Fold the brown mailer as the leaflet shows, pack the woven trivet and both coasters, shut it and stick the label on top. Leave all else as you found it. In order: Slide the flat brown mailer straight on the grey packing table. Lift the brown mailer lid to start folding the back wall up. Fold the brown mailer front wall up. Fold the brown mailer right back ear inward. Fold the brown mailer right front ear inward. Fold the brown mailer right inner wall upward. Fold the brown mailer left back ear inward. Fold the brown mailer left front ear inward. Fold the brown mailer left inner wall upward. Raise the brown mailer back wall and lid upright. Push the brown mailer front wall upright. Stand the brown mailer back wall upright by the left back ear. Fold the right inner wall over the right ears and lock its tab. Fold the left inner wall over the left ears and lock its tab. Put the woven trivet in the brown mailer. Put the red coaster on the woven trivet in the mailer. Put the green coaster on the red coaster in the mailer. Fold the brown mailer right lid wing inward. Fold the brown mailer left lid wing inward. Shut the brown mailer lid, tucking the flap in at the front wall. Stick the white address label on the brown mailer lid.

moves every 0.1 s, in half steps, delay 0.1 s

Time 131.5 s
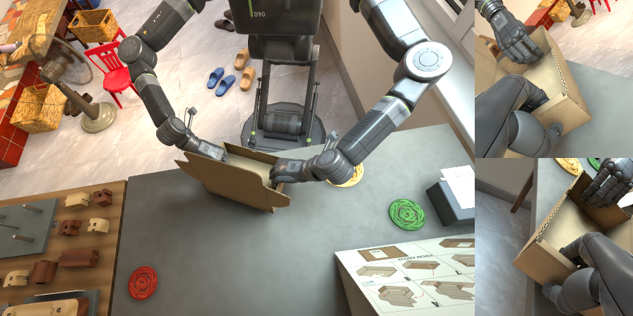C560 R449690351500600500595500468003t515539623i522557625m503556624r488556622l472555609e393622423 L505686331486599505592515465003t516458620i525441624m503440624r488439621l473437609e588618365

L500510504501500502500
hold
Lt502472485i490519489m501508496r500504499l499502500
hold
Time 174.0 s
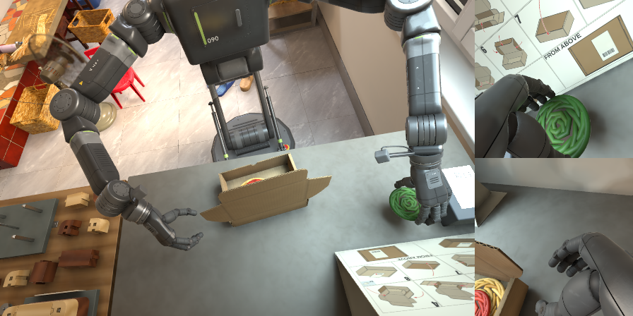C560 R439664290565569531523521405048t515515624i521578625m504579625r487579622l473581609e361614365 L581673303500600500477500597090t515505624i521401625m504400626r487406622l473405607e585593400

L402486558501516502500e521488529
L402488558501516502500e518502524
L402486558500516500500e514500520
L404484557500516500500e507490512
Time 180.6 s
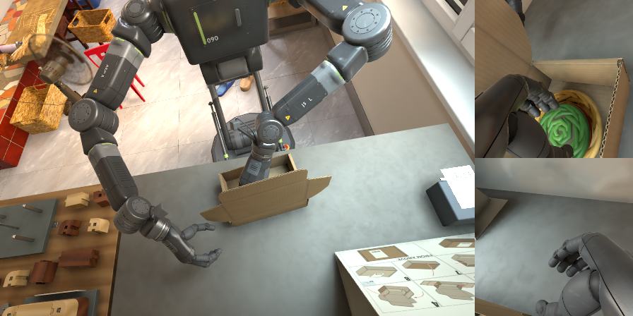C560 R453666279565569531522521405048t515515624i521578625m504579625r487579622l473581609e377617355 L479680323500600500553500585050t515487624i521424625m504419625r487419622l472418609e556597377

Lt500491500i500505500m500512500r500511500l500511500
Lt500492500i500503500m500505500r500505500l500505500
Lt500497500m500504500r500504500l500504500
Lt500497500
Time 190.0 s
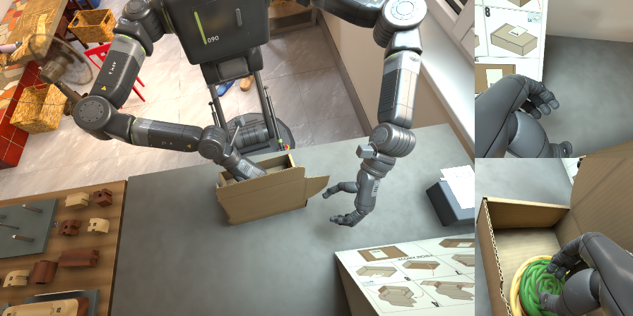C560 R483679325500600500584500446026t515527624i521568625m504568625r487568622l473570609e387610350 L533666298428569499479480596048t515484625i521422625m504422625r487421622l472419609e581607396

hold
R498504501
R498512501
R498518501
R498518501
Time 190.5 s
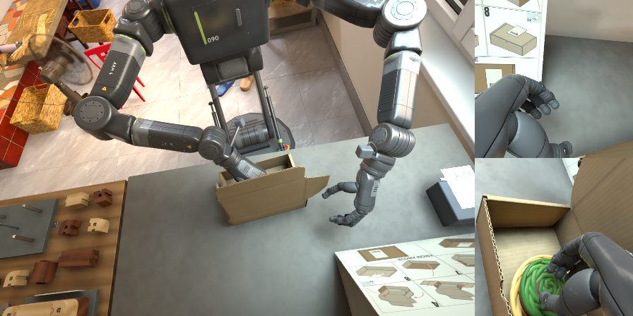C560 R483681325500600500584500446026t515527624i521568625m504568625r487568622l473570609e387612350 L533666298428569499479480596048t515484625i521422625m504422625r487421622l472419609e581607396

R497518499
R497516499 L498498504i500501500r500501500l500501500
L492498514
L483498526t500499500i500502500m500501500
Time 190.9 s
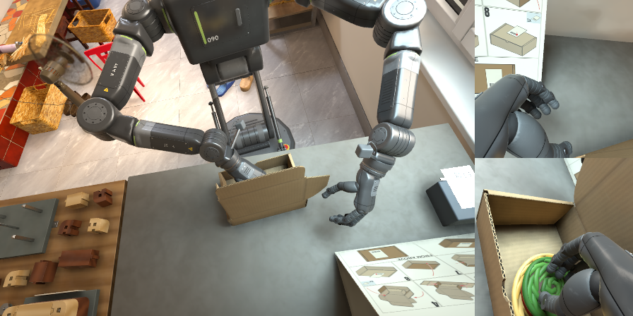C560 R483683324500600500584500446026t515526624i521568625m504567625r487568622l473570609e387612350 L533666299428569499479480596048t515484625i521422625m504422625r487422622l472419609e581607396

L477498536i500501500r500501500
R495516503 L470498540
L463498540
L457496534
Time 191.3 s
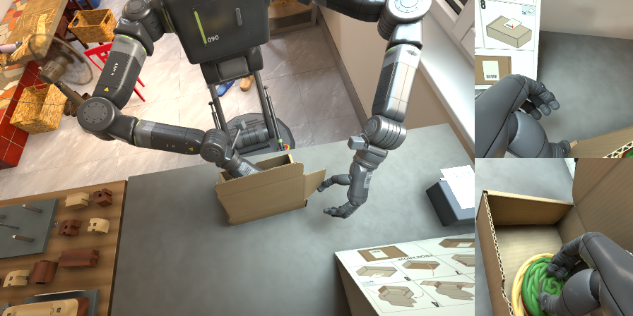C560 R483683324500600500584500446026t515525624i521567625m504567625r487568622l473570609e388612350 L529666306428569499479480596042t514480624i521423625m504423625r487423622l472420609e584603400

L452498525t502505500
Rt499502500 L447498516t503507500r500499500e487468482
Ri500500501 L444498507t504508501e478466473
L449496499t505507501i500501500m500501500r500501500l500501500
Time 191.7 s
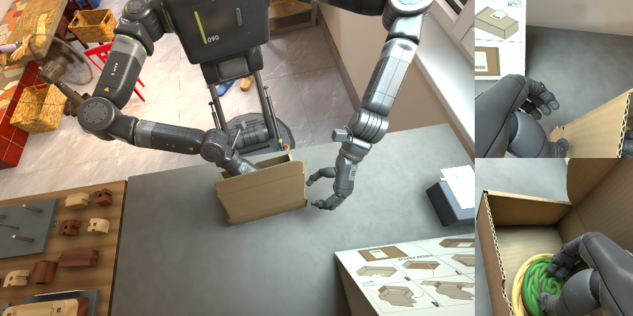C560 R483683324500600500584500446026t515525624i521567625m504567625r487568622l473570609e388613350 L520666310428569499479480596042t512480623i521423625m504423625r487422622l472420609e583598397

Ri501500501 L458496494t505505501r500501500
L466498492t503499500i500503500m500503500r500503500l500502500
Rt499503500i501501500 L471496489t501495500m500501500r500504500l501504500
R495518503t499503500 L471494486t502482497i500508499m500504499r500505500l501506500
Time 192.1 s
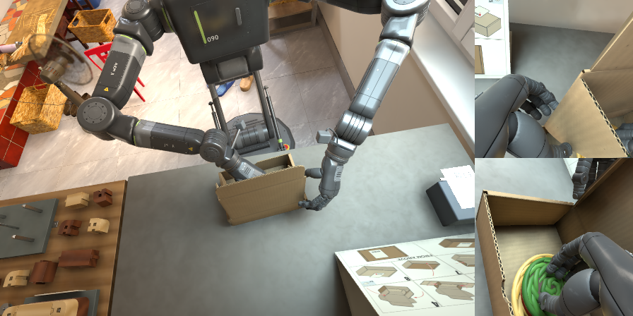C560 R483682324500600500584500446026t515525624i521566626m504567625r487568622l473570609e387612350 L513666309428569499480480596046t515485624i521424625m504424625r487423622l472421609e579595394

L475494484t502485498i500506499m500502499r500504500
Rt499503500i500501500 L478496482t502488498i500505499m500504499r500504500l500504500
L486496487t501492499i500504499m500504500r500505500l500505500
Lt501493499i500504500m500504500
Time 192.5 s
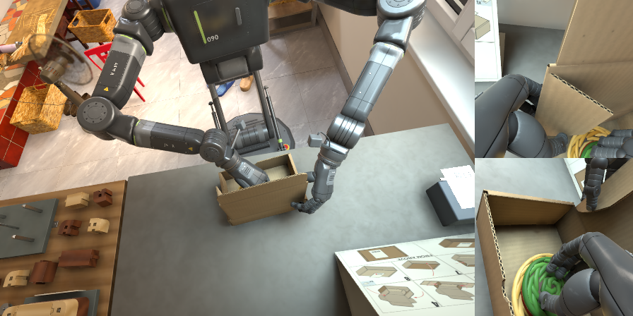C560 R483682324500600500584500446026t515526625i522567625m504567625r487568622l473570609e388612350 L508666306428569499480480596027t515471622i521431624m504428624r487429622l473427609e575595390

L497496499t502492499i500505500m500504500r500504500l500504500
Lt502491498i500505499m500504499r500504500l500503500
Ri499500500 Lt502490498i500506499m500505500r500504500l500504500
Lt502490497i500506498m500505499r500503499l500504500
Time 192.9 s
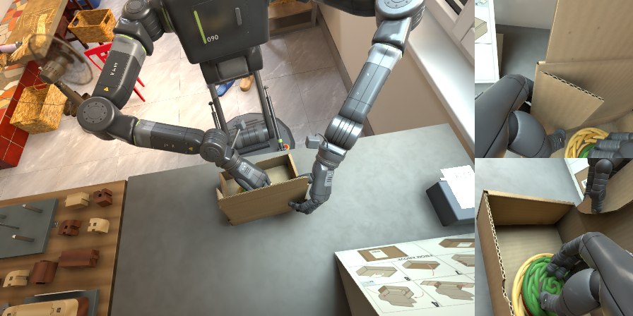C560 R483682324500600500584500446026t515526625i521568625m504567625r487568622l473570609e388612350 L508665306428569499480480596016t515465622i521436624m504433624r487434622l473432609e575594390

Lt501490497i499507499m500504500r500504499
Lt501490496i499508498m500505499r501504499l500503500
Lt501491497i499508498l500503500
L501498502t501493498i500505498
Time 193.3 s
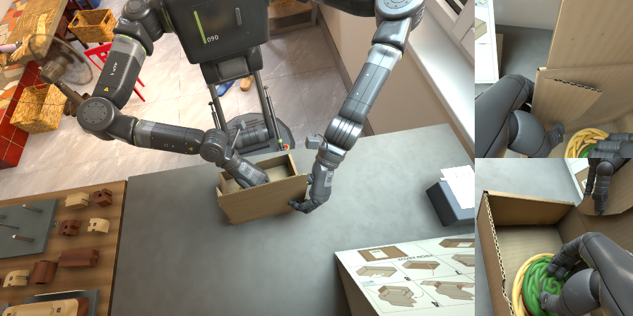C560 R483682324500600501584500446026t515526625i521567625m504567625r487568622l473570609e388612350 L508665306428569499480480596006t516460621i520440624m504438624r488436621l472436609e575594390

L507500508t500498500i500501500m500500499r499500500l500499500
R494516501 L514500517t500501500i500498500m500498500r499498500l500498500
R494508501i501500500 L525502520t500501500i500497500m500497500r499498500l500497500
R494496501 L537502520t500502499i500497500m500497500r500498500l500497500
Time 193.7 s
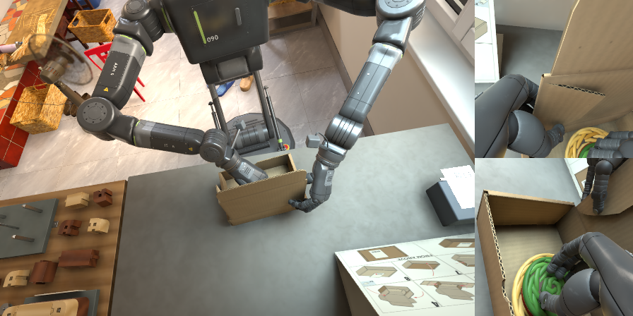C560 R483682324500600501584500446025t515527625i521568625m504567625r487568622l473570609e388612350 L509665308428569499480480596010t515462622i520439624m504436624r487434622l472435610e577594392

R497486502t499501499 L549502518t500501499i500498500m500498500r500499499l500497500
R499478503 L558502517t500506500i500494500m500495500r500494499l500493500
R499480503t500498500 L557498516t500516502i500487501m500489501r500490500l500488500
L547498514t500517503i500489501m500491501
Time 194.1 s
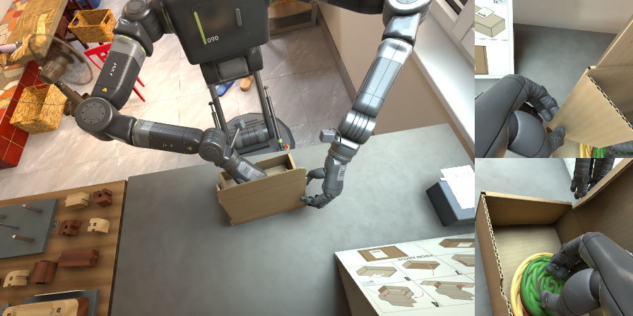C560 R482680324500600500584500446024t514528624i522568625m504567625r487568622l473570609e387611350 L519666311428569499479480596019t515466621i521434624m504431624r487430621l472430610e584598399

L527498507
Lt500506501
Li500499500
Lt500502500
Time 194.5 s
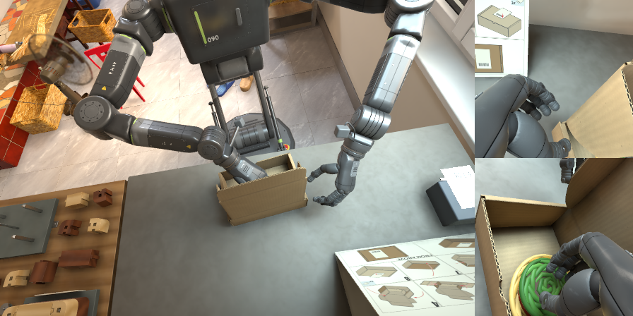C560 R482680324500600500584500446026t514527624i522568625m504567625r487568622l473570609e386611350 L524666312428569499479480596042t515481624i521424625m504424625r487423622l472421610e586600402

hold
hold
R499482503 L495502503503506498500t500506500i500494500m500494500r500495500l500494500
R499462503t501497500i499502500m500503500r500503500l500503500e500478496 L490506506507512496500t500511500i500489500m500489500r500489500l500489499
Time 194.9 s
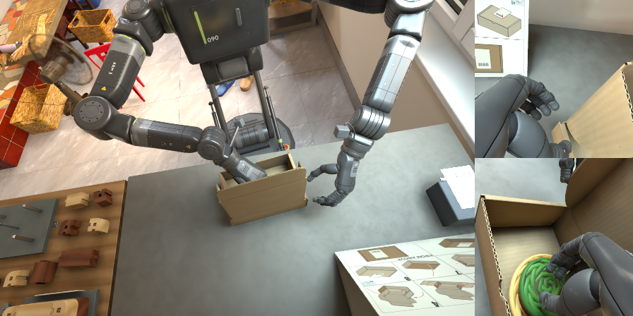C560 R482679325500600500584500446026t514527624i522568625m504567625r487568622l473570609e386610350 L524666312428569501480479596046t515484624i521423625m504423625r487422622l472420610e586600402

R499436503497504499500t501495500i499505500m500505500r500505500l500505500e494462497 L482512508511520496500t500516500i500484500m500484500r500484500l500488499e486516480
R498420504496508498500e492460498 L475516509513524495500t500518500i500483500m500482500r501482500l500488497
R501410509491516492500t500497500i500503500e483466503 L472518511516528496500t500518499i500485500m500482500r501485500l500488495
R500414516486524487500e484478504 L470520512515530494500t500514499i500490500m500486500r500487500l500488494
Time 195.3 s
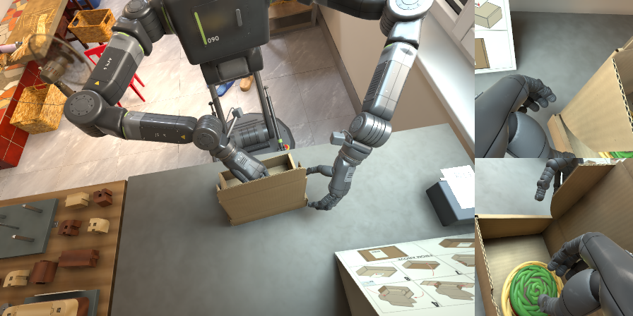C560 R482664325502600497581496441035t515522624i521572625m504572625r487573622l473575609e384603350 L520670314432571518495471595087t515504624i521402625m504402625r488402622l472404607e582604397

R500418521485530486500e486484503 L472518511515530494500i500494500
R499418519485532486500 L472518511515528494500i500495499r500495500
R501418518485532486500 L478514510511522496500
R504418519485532486500 L484510509508516498500
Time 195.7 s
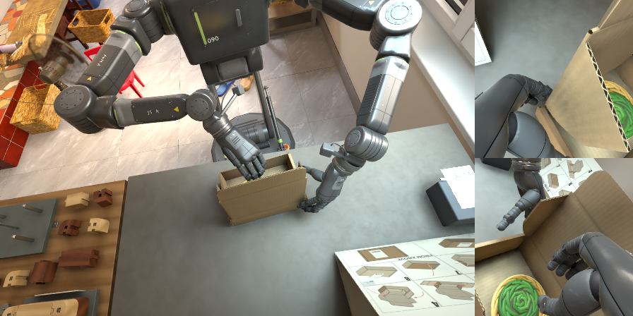C560 R483648328510598485565482426035t515522624i521572625m504572625r487573622l473575609e382600351 L515674317440570538512461591096t515512623i521395624m504394625r488393622l472396602e575607391

R507420517483530487500 L491504505503508498500
R513420511483530487500t500503500i500497500m500497500r500497500l500497500e532472488
R527422491484532488500t500505500m500499500e550468483
R543424471484532488500t501516497i500492499m500496499e572466482
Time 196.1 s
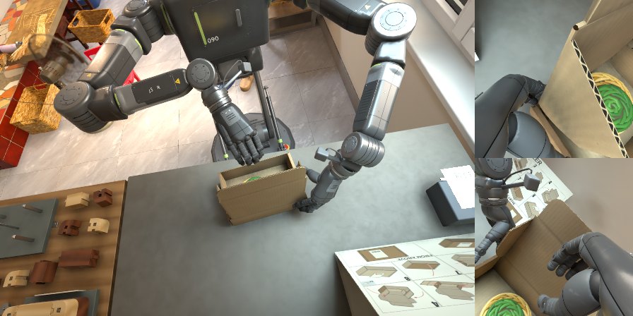C560 R486632328515594471546467417031t515524624i521570625m504570625r487571622l473573609e389595348 L514675317442570541515459590096t515512623i521394624m504394625r488393622l472396602e574608389

R557434451484528493500t500504499i500498499m500499499
R563444441486526496500t500497500i500501500m500499500
R564448435488524495500i500503501
R560454440488522495500
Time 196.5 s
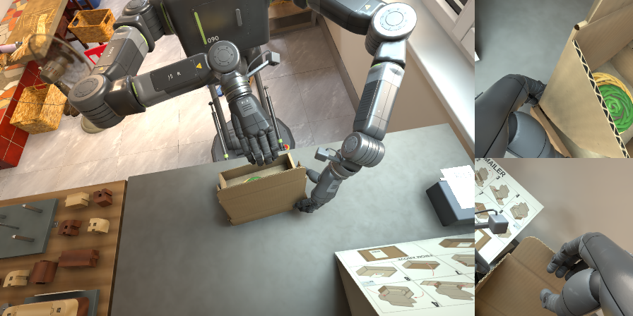C560 R498620317512591460528458414028t515526624i521569625m504569625r487570622l473572609e406590346 L514675317442570541515459590096t515512623i521394624m504394625r488393622l472396602e574608389

R547464453491516496500e563480501
R532474468492512498500
R514486485
R502492496
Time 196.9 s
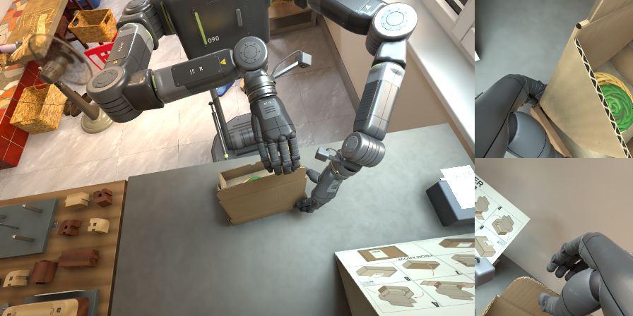C560 R506615309510588454519453414030t515524624i521569626m504569625r487570622l473572609e417587346 L514675317442570541515460590096t515512623i521394624m504394625r488393622l472396602e574608390

hold
hold
hold
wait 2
R497500502
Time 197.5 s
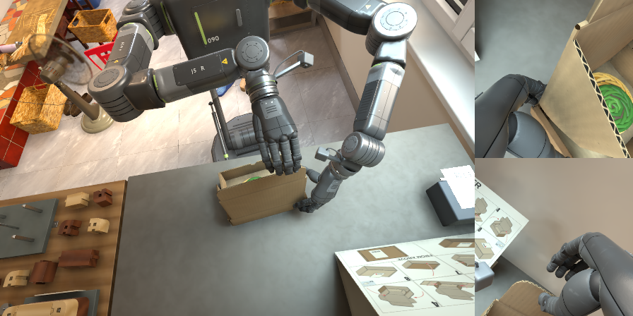C560 R506614309510588454520453414030t515524624i521569626m504569625r487570622l473572609e416587346 L514675317442570541515460590096t515512623i521394624m504394625r488393622l472396602e574608390

hold
hold
hold
R498508501496500500500t500504500i500494499m500495500r500494500l500495500
R498520501492500498500
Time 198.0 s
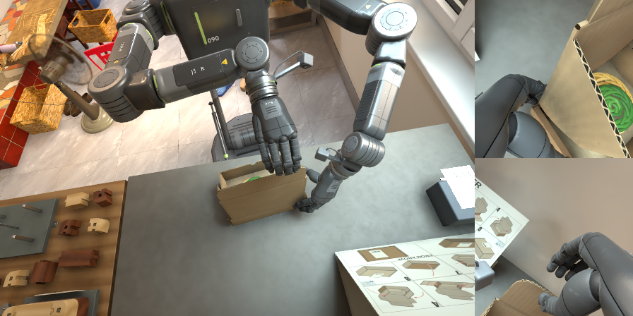C560 R506615309510588453520452414028t515525624i521568626m504569625r487569622l473571609e416588346 L514675317442570541515460590096t515512623i521394624m504394625r488393622l472396602e574608390

R498534504486500496500i500494500m500495500r500494500l500495500
R498540504484500496500t500503500m500496500l500496500
R498538504485500497500t500503500
R499528503489498497500t500499500m500499500
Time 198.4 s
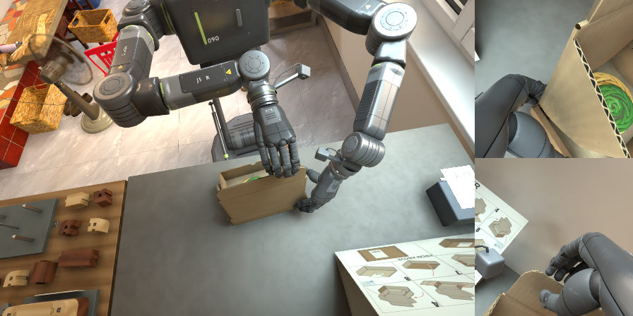C560 R506623309512583445518444419018t515529624i521563626m504563625r487564622l473565609e416593345 L514675317442570541515460590096t515512623i521394624m504394625r488393622l472396602e574608390

R499516503t500508498i500495498m500498499
R498506501497500499500t501517495i500490497m500495498
Rt501512497i500493498m500497499
Rt500505499r500493500
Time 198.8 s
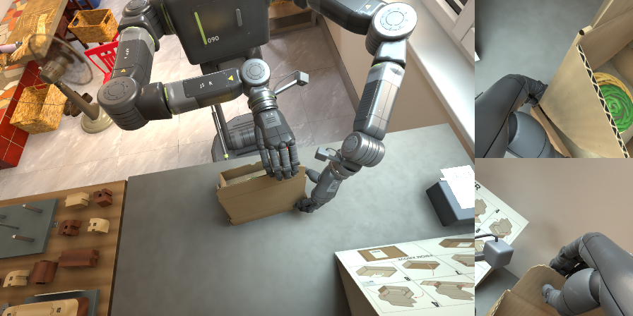C560 R506625309513581443518441421002t516540621i521557624m504559624r487563622l473565609e416595345 L514675317442570541515460590096t515512623i521394624m504394625r488393622l472396602e574608390

Rt500502499i500496499m500499500r500492500
Rt500504499i500495499m500498500
R496498505495500499500t501506499
R495500507486500496500t501508498i499495499m500498500r501497499e500500500
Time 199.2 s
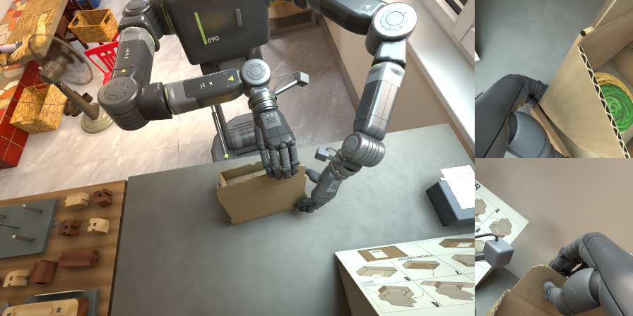C560 R506625309513580442518440422002t516540622i521556624m504557624r487557622l473565609e416595345 L514675317442570541515460590096t515512623i521394624m504394625r488393622l472396602e574608390

R495502512478500494500t501509497i499493498m500497500r501496498
R495504515471500494500t501511496i499491497m500496499
R494506517466500492500t501512496i500490497
R494508517463500491500t501514495m500496499l500499500
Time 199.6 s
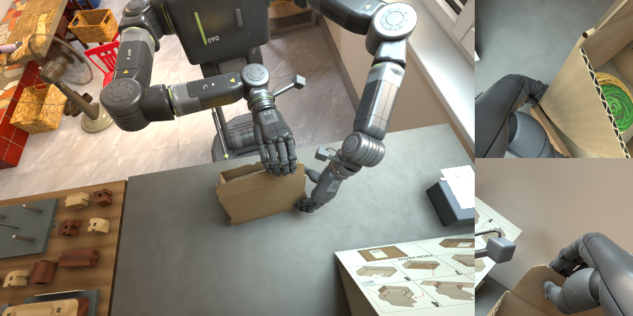C560 R505625311516568428516427434000t516540622i521556625m504556624r488557622l473565609e417597345 L514675317442570541515460590096t515512623i521394624m504394625r488393622l472396602e574608390

R495512515460502491500t502515494i500489496e517522502
R495514512460502491500t502516493i499488495m501496498
R496518509460500491500t502516493i499486494e518540503
R497522506460500491500t502517492e510560506
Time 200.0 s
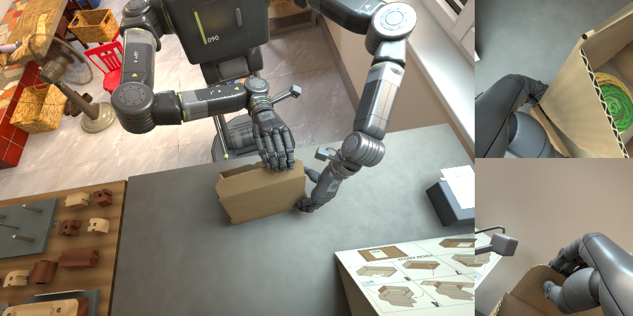C560 R505626313520546413510411456000t516541622i521556625m504556624r488557622l473565609e420602346 L514675317442570541515460590096t515512623i521394624m504393625r488393622l472396602e574608389

R498526504460500491500e509570508
R498530504463500491500t502518492i498485494m500495498l500498500e510570513
R498534508468500493500e508570514 Li501501500
R495534512474500494500t502519491i498484493m500493497r500495498l500498500e504566516 Li501502501
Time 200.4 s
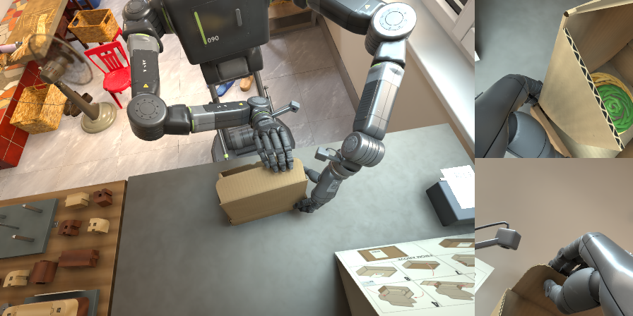C560 R505630314522521405505402479000t516543621i522555625m504556625r488557622l473565609e421615348 L514675317442570541514460590096t515512623i521393624m504393625r488393622l472396602e574608389

R494532517485502497500t502520491i498483492m500492496l500497499e498562517
R494532522493502500500t503520491i498482492m500491496l500498500e494558517
R492530523t503521490i498481492r501495498e489554518
R491528521500500500500t504522489i499480491m501490496r501495498e488548516
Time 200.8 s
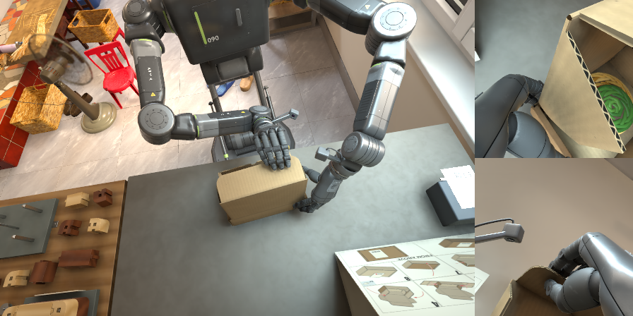C560 R504635318522514403504401487000t515543622i520555625m504556624r487556622l473562609e420626351 L514675317442570541514460590096t515512623i521394624m504393625r488393622l472396602e574608389

R494516513t504524487l500499500e491532512
Rt505526486i502480491l500498500 Li500502501
R496504500
R497504499t504528484i500479490
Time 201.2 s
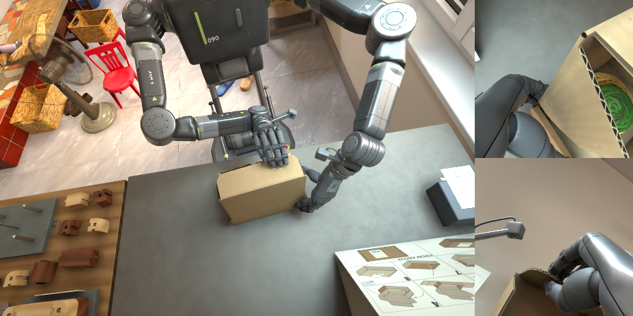C560 R503637320523513403503401487000t516542622i519554625m504555624r488555621l473560609e419630352 L514675317442570541514460590096t515512623i521394624m504393625r488393622l472396602e574608389

Rt505529483m500490495l500498499
R498498501500500500500t505530483i500478489
Li499502500
Rt505531481i499477488
Rt505532481m501490495
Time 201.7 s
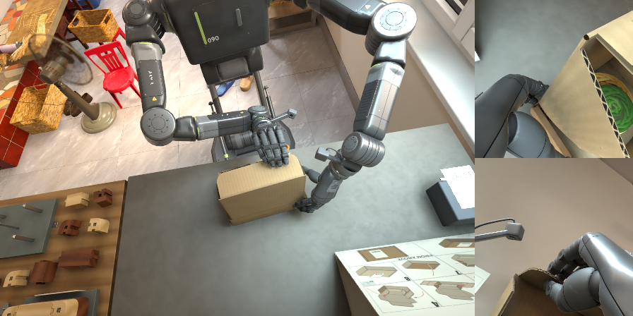C560 R503636320523513403503401488000t516542622i521554625m503555624r488555621l473559608e419630352 L514675317442570541514460590096t515512623i521395624m504393625r488393622l472396602e574608389

Rt504530483i498479489r500497499
Rt502514494i499490496m501495498r500499500 Li500499500
Rt500499500i501500500m500501500r500501500
Rt500499500i501501500l500501500
Rt500498500i501501500m500502500r500502500l500502500
Rt500498500i500501500m500502500r500502500l500503500
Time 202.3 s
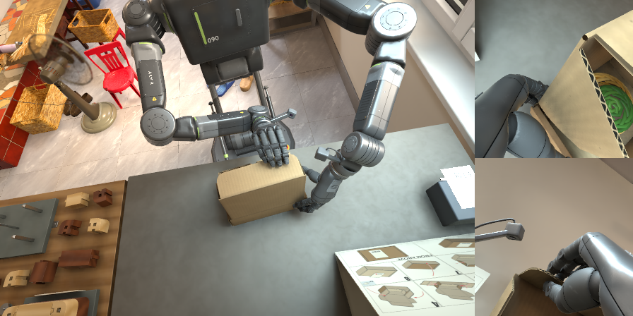C560 R503636320523513403503401487001t516541622i522557625m504557625r487557622l473559608e419630352 L514675317442570541515460590096t515512623i521394624m504394625r488393622l472396602e574608389

Rt500496500i500503500m500503500r500504500l500505500 Li501500500
Rt500492501i499507499m500506500r500506499l499507501
Rt500492502i499507499m500507500r500508499l499504501
Rt500493502i499506499m500506500l499503501
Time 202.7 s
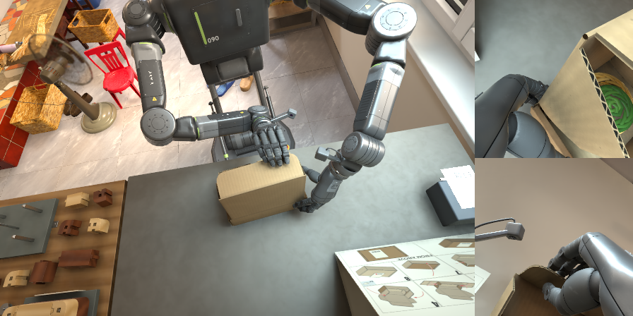C560 R503637320523513403503401487012t516535623i522563625m504563625r487563621l473565609e419630352 L514675317442570541515460590096t515512623i521394624m504394625r488393622l472396602e574608389

Ri499503500r501504500
R494510510503500501500m501501500r501500500e497516506
R492526526504500500500t500499500i500498500m501498500r500498501e491538517
R489534534507500500500i500497500m500497500e486552524
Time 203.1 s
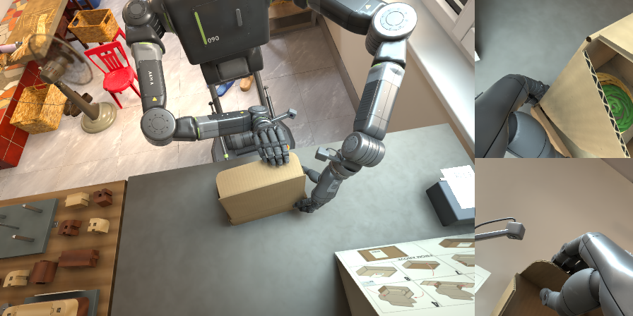C560 R503638321523514404504401486022t515530624i520568625m504568625r488568621l472568610e418633354 L514675317442570541515460590096t515512623i521394624m504394625r488393622l472396602e574608389

R488528532t500498500i501497500m500497500l500500499e485550527
R488526532505500501500l500501500e484548528 L500496500504502500500i499500500
R489528536505500501500t500497500m500498499r500500499l500502500e486550531 L499494498509502499500
R488532539508502502500t500497500i500499500m500499499r500501499l500503500e485554534 L497490495517504497500
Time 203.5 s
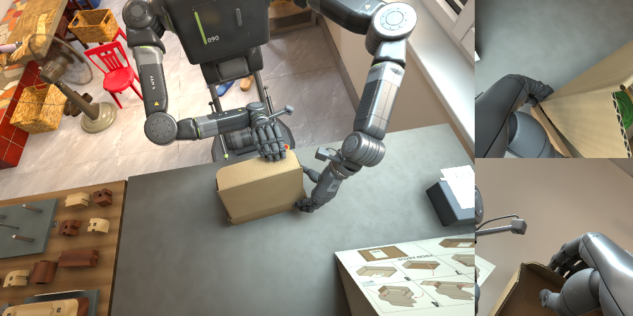C560 R502643328523518404504402483024t515529624i521568626m504568626r487567622l472568609e415642359 L515674317442569542515458589096t515512623i521394624m504394625r488393622l472396602e573608388

R488532539508502502500i500498500m500498499l500501500e484552537 L498486492524504493500
R487534537510500501500t500497500i500501500m500500499r500503500l500503500e483550539 L499482489528506493500
R489536536511500503500t500499500i499499499m500498498r500501500l500501500e483550542 L499482489529506495500
R489540536512500505500t500496500i499502499m500501498r500504500l500504500e483550547 L498486492525506495500
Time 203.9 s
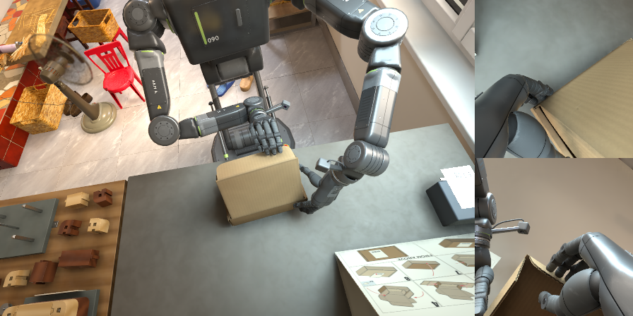C560 R500650336522523405505403477030t515525624i521570626m504571626r487569621l472571609e412652366 L515672316446563555516443581096t515512623i521394624m504393625r488393622l472396602e563607381

R489542536514500504500e484548548 L497488495519504496500
R488542532514500504500i500501499e487538542 L499490498510504497500i501500500
R491542528513500502500
R492540523511502503500m500497500 L499498503502500499500
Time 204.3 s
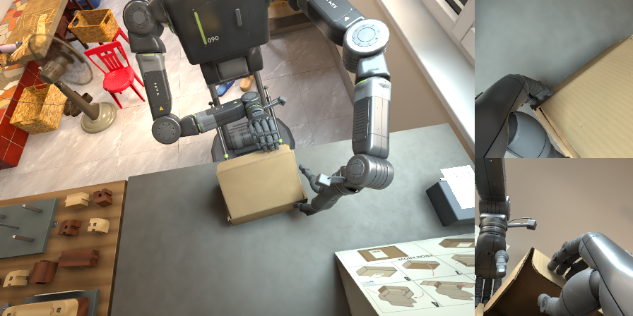C560 R498658343522531408508405470035t515522624i521572625m504574624r487572621l472574609e409660374 L515670315449558563517434574096t515512623i521394624m504392625r488393622l472396602e556607377

R493538520511502503500 Lm500503501
R494532513511500503500m500496500 L495500503500490500500
R493526508508500502500i500500501m500496501 L493500504500476500500
R496520505507500500500i500500501 L491498505500466500500
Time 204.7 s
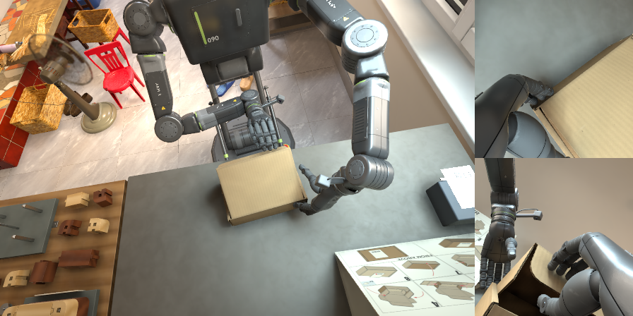C560 R497664347521537410509407464035t515522624i521571624m504573624r487572621l472574609e409663378 L514670315446558561513434574096t515512623i521395624m504393625r488393622l472396602e559607379

R498516504507500500500 L489498504498462501500m500503501
R498510501505500501500 L490498503498472501500
hold
R498502497 Lm501503500
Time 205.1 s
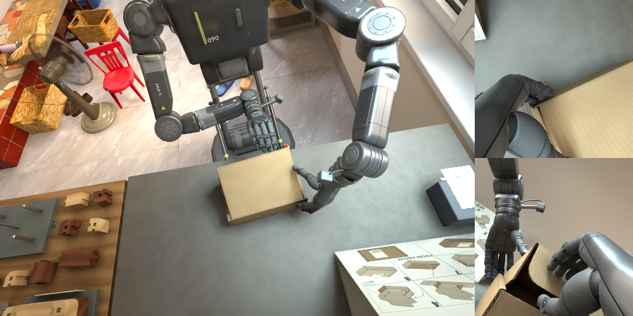C560 R497667348521540411509408461034t515522624i521571625m504570625r487572621l472574609e408663379 L513670315434558548498435576096t515512623i521396625m504393626r488391621l472396602e566605383

L495500503500500500500r499503500
Rm500500501
Ri501501500
R500502496m500501500 L498500504497498499500m500502500r500503501
